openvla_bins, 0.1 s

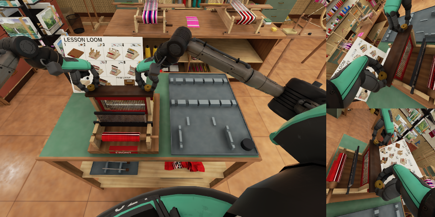R -57 -82 552, 0 61 79, -89 -36 28, 20, tips 14 29 124, 24 65 126, 6 64 125, -9 40 60, -21 39 55. L -277 -84 552, -2 62 78, -61 61 -50, 20, tips 16 -29 124, 24 -65 126, 6 -63 125, -9 -40 62, -21 -40 56. Base. Head -20 51. Camera 1427, 1 -62 -79

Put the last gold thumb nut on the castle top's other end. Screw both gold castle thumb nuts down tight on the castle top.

128 128 128 128 152 160 14 128 128 128 128 128 128 128 128 128 128 128 128 128 128 127 129 128 128 128 153 159 15 128 128 128 128 128 128 128 128 128 128 128 128 128 128 128 128 128 128 128 128
